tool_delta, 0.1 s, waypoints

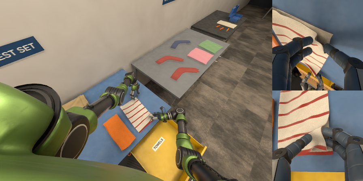R 141 878 335, -68 67 30, 69 45 57, 19, tips 0 -19 146, 12 17 146, -12 18 147. L -13 878 524, -5 81 -59, 69 45 57, 19, tips 0 19 146, 12 -17 147, -12 -17 147. Base. Head 20 55. Camera 1713, 0 82 57, 100 0 0

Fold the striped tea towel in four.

R508502490499500499508t500496500i500505500m500505500 L495502488500500500508t500505500i500494500m500494500 B500500500 E498501
